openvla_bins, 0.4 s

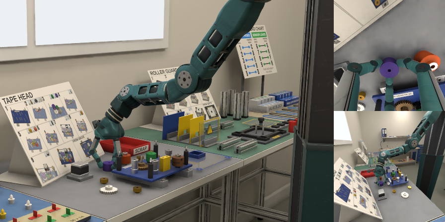R -194 179 1872, -2 98 19, 99 0 15, 38, tips 0 -27 152, 24 14 152, -23 14 152. Base. Camera 1401, 3 -98 -19

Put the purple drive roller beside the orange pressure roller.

128 128 128 128 128 128 77 128 120 130 137 134 131 119 134 131 128 128 128
